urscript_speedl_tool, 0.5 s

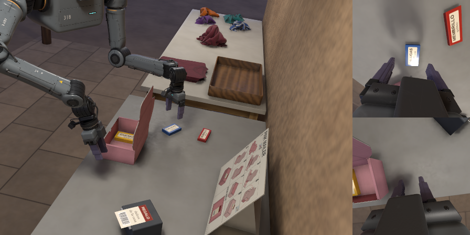R -191 877 1135, 34 94 -6, -19 0 -98, 40. L 100 905 1567, 4 100 1, 60 -2 -80, 86. Base. Camera 1013, 6 51 86, 99 -12 0

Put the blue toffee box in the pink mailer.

speedl(in_tool([0.000, 0.000, 0.000, 0.00, 0.00, 0.00]), a=5) # right
rq_move(146) # right
speedl(in_tool([-0.009, 0.011, 0.058, 0.04, -0.07, -0.29]), a=5) # left
rq_move(21) # left
set_base([0.000, 0.000, 0.000])
